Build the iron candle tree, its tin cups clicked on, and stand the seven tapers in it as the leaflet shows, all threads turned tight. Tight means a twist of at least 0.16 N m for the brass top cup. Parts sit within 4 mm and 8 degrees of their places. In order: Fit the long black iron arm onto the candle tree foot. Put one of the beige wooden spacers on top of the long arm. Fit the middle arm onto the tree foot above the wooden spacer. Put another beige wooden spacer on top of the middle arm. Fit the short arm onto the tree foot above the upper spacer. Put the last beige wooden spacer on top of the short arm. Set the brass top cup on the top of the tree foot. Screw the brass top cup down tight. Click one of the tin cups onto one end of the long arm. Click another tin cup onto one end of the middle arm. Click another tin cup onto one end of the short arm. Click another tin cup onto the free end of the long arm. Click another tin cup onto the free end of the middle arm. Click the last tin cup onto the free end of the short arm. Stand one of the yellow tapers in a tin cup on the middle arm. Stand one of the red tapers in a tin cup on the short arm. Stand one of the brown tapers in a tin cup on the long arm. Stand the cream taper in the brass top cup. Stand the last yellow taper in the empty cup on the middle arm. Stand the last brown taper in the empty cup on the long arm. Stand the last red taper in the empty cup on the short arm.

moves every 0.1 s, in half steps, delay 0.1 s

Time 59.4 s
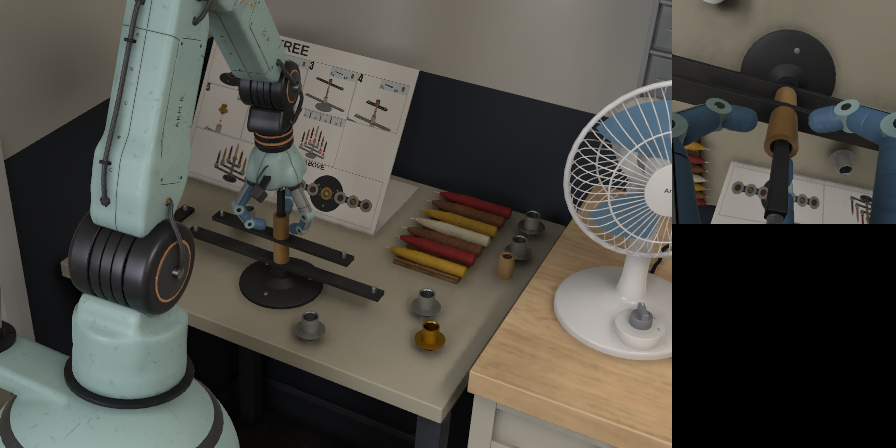C533 R484731601505600501428503569046t500468633i527515633m473515632e459601549

R471454491498500502500
R444470483494500505500
R420490481492498505500
R406506487493496507500
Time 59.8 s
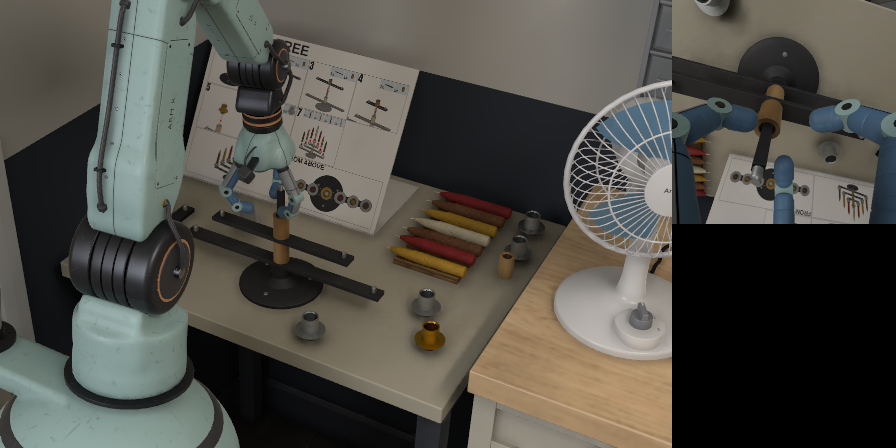C533 R480723600505600500428503569047t500468633i527515633m473516632e454598541

R405516511493494507500
R409522541495492507500
R422526566498490504500
R431530579502488504500
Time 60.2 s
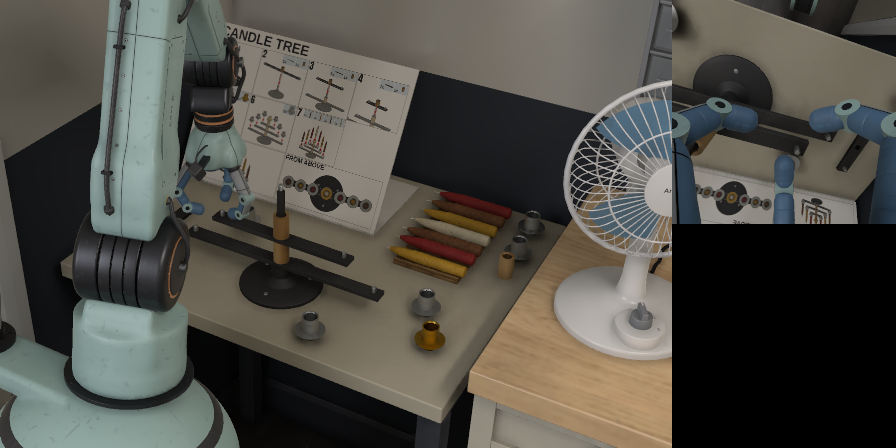C533 R458725601501600494425505566047t500468633i527515633m473516632e453599545

R436532584504486504500
R436536584504486502500
R439542582504488502500
R443546582504488502500
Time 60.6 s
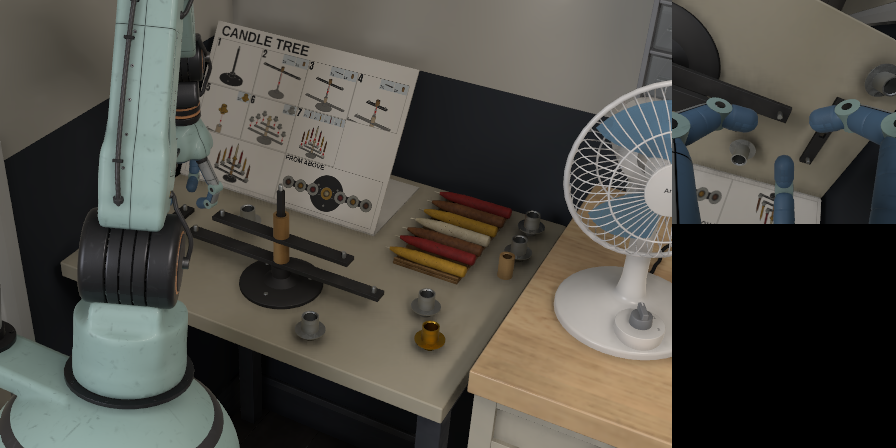C533 R444731619501600496419503559047t500468633i527515633m473516632e450605561

R449550581504488502500
R455550575506488501500
R467542559506490501500
R478532542504492502500
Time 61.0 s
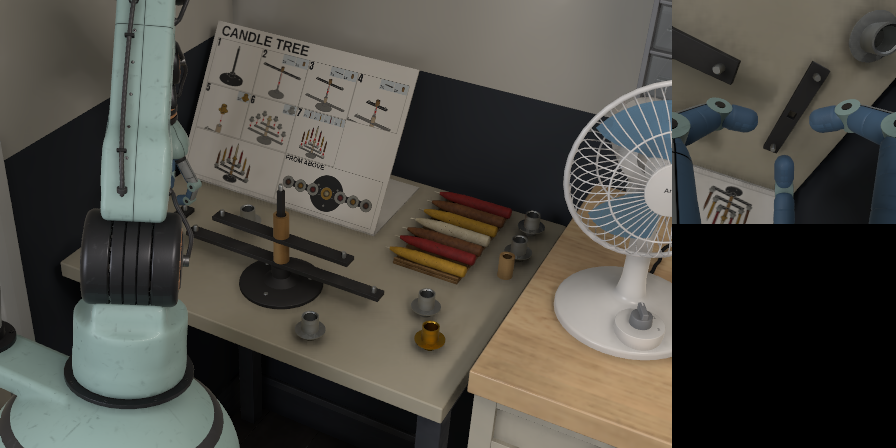C533 R434740633501600497415502552047t500468633i527515633m473516632e444615577

R488516523
hold
R500500500
hold
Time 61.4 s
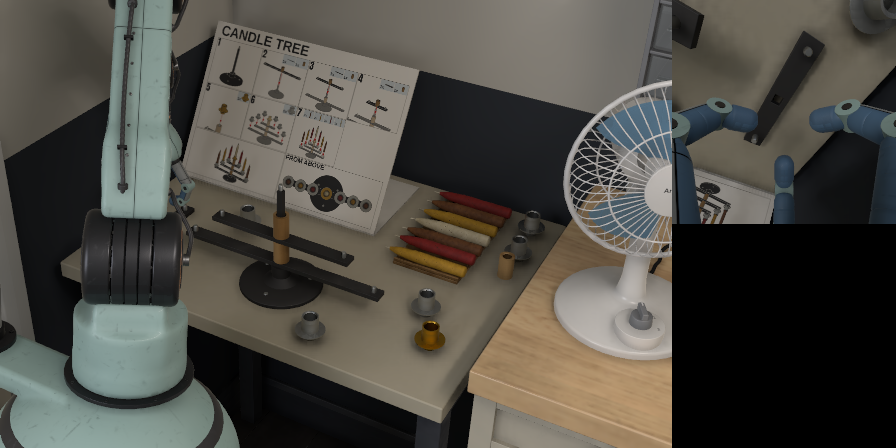C533 R429746641500600499412500548047t500468633i527515633m473516632e443620582

R500504500
R502524500
R502546498
R502558498
